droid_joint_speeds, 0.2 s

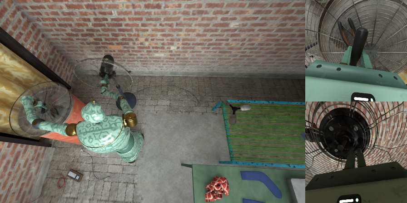R joints 67 -12 -82 41 -13 -80 -157, 707 18 1057, 98 -22 4, 1 23 97, 9. L joints 107 76 -100 52 129 -114 13, 404 684 1083, -1 0 -100, 1 100 0, 26. Torso joints 380. Base. Camera -298 -416 2359, 40 -3 -91, -17 -99 -4

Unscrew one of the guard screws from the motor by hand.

[-0.01, 0.04, 0.01, 0.08, 0.01, -0.04, -0.01, 1.00, 0.01, 0.01, 0.00, 0.02, 0.00, 0.00, 0.01, 1.00, 0.000, 0.000, 0.000, 0.00]
